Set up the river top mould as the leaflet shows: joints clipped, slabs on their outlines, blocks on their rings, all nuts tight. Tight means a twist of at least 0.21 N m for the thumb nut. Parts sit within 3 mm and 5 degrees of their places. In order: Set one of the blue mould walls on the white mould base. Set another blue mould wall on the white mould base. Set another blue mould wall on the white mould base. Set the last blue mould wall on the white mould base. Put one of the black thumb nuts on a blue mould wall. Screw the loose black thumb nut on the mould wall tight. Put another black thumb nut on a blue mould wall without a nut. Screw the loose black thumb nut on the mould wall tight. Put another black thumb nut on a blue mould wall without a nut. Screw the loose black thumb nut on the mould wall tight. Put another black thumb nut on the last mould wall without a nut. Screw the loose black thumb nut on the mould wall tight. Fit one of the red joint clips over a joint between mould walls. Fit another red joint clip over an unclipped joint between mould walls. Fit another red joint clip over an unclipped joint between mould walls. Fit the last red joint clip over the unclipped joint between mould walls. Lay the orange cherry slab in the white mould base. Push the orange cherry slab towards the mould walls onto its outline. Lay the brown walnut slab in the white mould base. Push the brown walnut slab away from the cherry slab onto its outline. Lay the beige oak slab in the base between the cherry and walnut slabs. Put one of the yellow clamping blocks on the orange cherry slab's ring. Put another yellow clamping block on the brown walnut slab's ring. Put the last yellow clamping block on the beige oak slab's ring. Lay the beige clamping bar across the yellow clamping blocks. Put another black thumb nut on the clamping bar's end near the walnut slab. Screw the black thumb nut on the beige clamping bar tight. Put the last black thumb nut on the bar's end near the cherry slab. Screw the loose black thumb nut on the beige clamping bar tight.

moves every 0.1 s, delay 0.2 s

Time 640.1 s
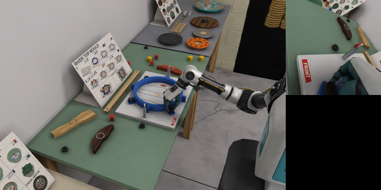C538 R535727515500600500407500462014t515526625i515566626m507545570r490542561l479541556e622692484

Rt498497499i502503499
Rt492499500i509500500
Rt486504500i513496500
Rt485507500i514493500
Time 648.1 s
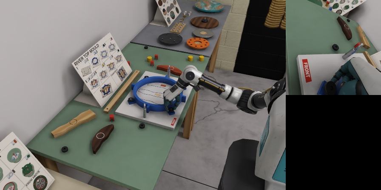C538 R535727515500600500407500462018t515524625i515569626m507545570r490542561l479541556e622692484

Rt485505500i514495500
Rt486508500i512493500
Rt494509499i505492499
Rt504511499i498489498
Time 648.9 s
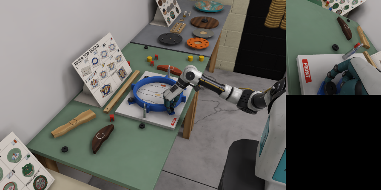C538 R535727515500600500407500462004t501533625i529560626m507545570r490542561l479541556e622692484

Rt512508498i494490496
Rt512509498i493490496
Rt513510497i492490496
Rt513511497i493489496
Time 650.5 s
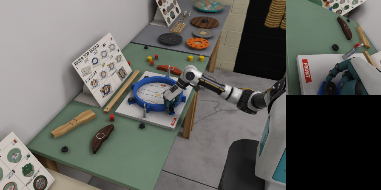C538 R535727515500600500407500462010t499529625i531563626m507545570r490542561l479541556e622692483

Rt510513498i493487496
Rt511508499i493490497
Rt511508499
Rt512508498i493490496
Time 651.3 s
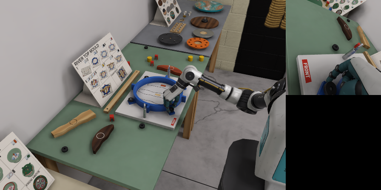C538 R535727515500600500407500462010t507529625i524564626m507545570r490542561l479541556e622692483

hold
Rt507514496i498487496
Rt502499500i498501500
Rt501496500i499504500
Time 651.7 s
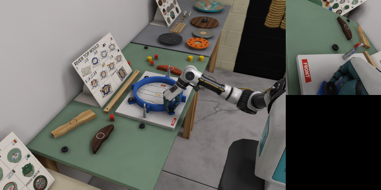C538 R535728515500600500407500462013t516527625i516565626m507545570r490542561l479541556e622692483

Rt499496500
Rt494498499i505502499
Rt488502500i512498500
Rt485506500i515495500
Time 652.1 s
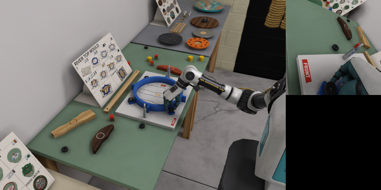C538 R535727515500600500407500462018t514524625i516569626m507545570r490542561l479541556e622692483

Rt488508500i511493500
Rt496509499i503492499
Rt505512499i497489498
Rt509513499i493487497
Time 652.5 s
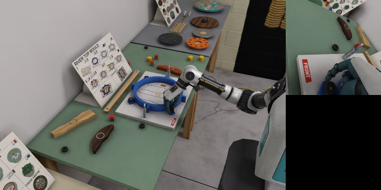C538 R535727515500600500407500462007t499531625i531562626m507545570r490542561l479541556e622692483

Rt511508500i494490498
Ri494491497
Rt511507498i494491496
Rt511508498i494490496
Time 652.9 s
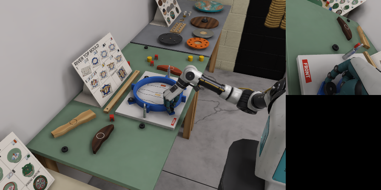C538 R535727515500600500407500462004t502533625i528561626m507545570r490542561l479541556e622692484

Rt512509497i494490496
Rt512510497i494490496
Rt512511497i494489496
Rt511512496i494488496
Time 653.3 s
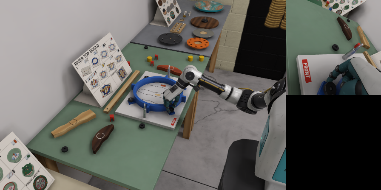C538 R535727515500600500407500462010t509529625i522564626m507545570r490542561l479541556e622692483

hold
Rt504500500i497501500
Rt502497500i499504500
Rt501496500i499505500
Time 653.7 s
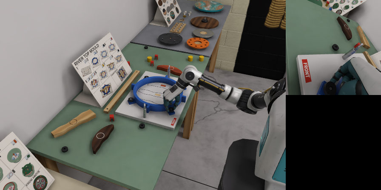C538 R535727515500600500407500462013t515527625i516565626m507545570r490542561l479541556e622692483

Rt497497500i503503500
Rt490500500i509500500
Rt485505500i514495500
Rt486508499i514493499
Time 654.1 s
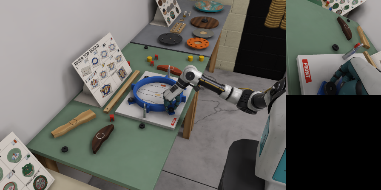C538 R535727515500600500407500462018t509524625i522569626m507545570r490542561l479541556e622692483

Rt493509499i507492499
Rt502510499i499490498
Rt508512499i493488497
Rt510512499i493488497
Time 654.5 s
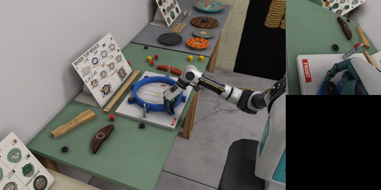C538 R535727515500600500407500462004t500533624i531560625m507545570r490542561l479541556e622692483

Rt510507500i494491498
Rt511507499
Rt512507499i494491497
Rt512508498i493491496
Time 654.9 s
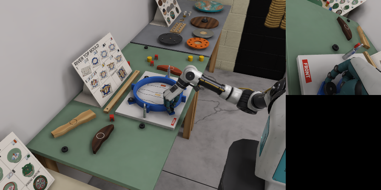C538 R535727515500600500407500462005t503532625i528561626m507545570r490542561l479541556e622692483

Rt512509497i492490495
R501499499t512511497i493490496
Rt512512496i495489496
Ri497488496
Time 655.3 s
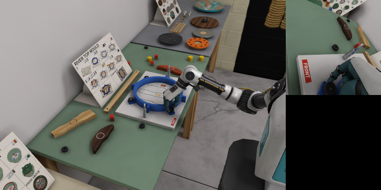C538 R535727515500600500407500462011t509528625i520564626m507545570r490542561l479541556e622692483

Rt508514496
Rt503498500i498502500
Rt501496500i499504500
Rt499496500i501504500
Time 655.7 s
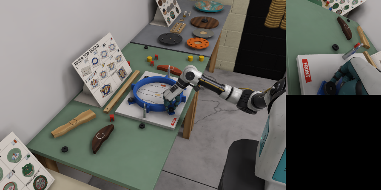C538 R535727515500600500407500462013t515527625i516566626m507545570r490542561l479541556e622692484

Rt493498500i507501500
Rt487503500i513497500
Rt484507500i514494500
Rt489508500i509492500
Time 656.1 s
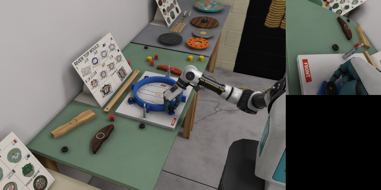C538 R535727515500600500407500462018t509524625i522569626m507545570r490542561l479541556e622692483

Rt499510499i502491499
Rt507512499i495488498
Rt510513498i493487496
Rt511508499i494490497
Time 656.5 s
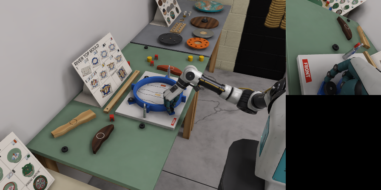C538 R535727515500600500407500462004t500534625i531560626m507545570r490542561l479541556e622692483

Ri494490496
Rt511508499
Rt512508498i493491496
Rt513509497i493490496
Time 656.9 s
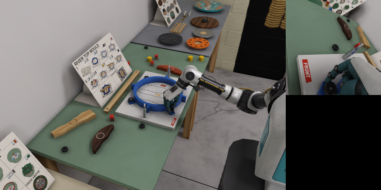C538 R535727515500600500407500462005t503532625i528561626m507545570r490542561l479541556e622692483

Rt513510497i492490496
Rt512511497i493488496
Rt511513496
Rt509514496i497487496
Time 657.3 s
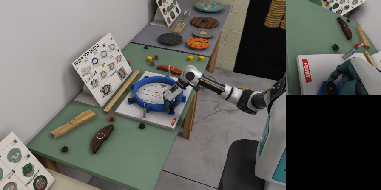C538 R535728515500600500407500462013t511527625i518565626m507545570r490542561l479541556e622692483

Rt504500499i498500499
Rt502497500i499503500
Rt500497500i500504500
Rt496498500i505502500
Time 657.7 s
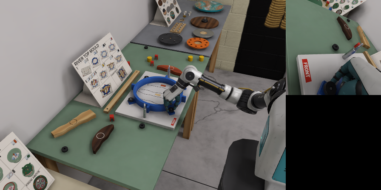C538 R535728515500600500407500462016t515525625i515567626m507545570r490542561l479541556e622692483

Rt489501500i511499500
Rt485505500i515495500
R500499499t486508500i512493500
Rt495509499i505492499
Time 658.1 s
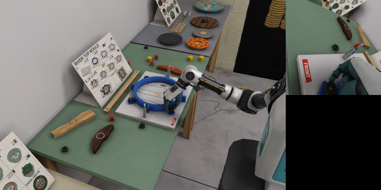C538 R535727515500600500407500462014t502526625i528566626m507545570r490542561l479541556e622692483

Rt504511499i497489498
Rt509513499i493487497
Rt511509500
hold
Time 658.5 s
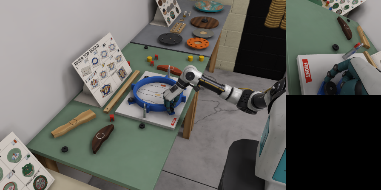C538 R535728515500600500407500462004t500533625i530561626m507545570r490542561l479541556e622692483

Rt512508499i494490496
Rt512509498i493490496
Rt513509497i493490495
Rt513510497i493489496
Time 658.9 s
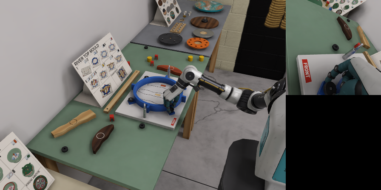C538 R535728515500600500407500462007t503531625i527562626m507545570r490542561l479541556e622692483

Rt513511497i493488496
Rt512512496i494487496
Rt510513496i496487496
Rt503500499i497499499
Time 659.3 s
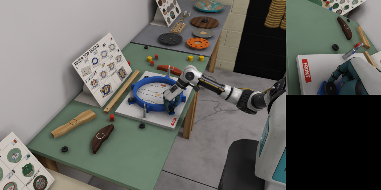C538 R535728515500600500407500462012t512528625i518566626m507545570r490542561l479541556e622692483

Rt501498500i499502500
Rt500496500i499504500
Rt498497500i502503500
Rt492499500i508500500
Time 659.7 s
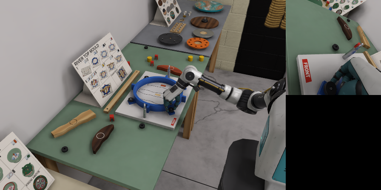C538 R535728515500600500407500462016t515525625i515568626m507545570r490542561l479541556e622692483

Rt486504500i514496500
Rt485507500i514493500
Rt491508499i508492499
Rt500510499i500491498
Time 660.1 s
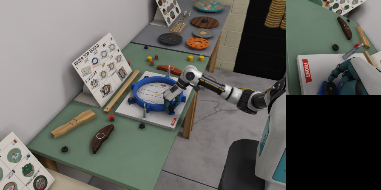C538 R535728515500600500407500462014t502527625i528566626m507545570r490542561l479541556e622692483

Rt508512499i495488497
Rt510513499i493487497
Rt510508500i494490498
Rt511507499i494491497
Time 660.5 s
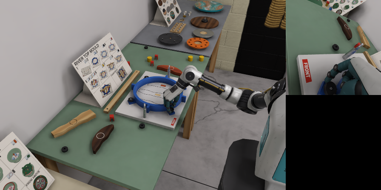C538 R535728515500600500407500462003t501534624i530559626m507545570r490542561l479541556e622692483

Ri494491496
Rt511508498i493490496
Rt512509497i493490496
Rt512510497i493489496
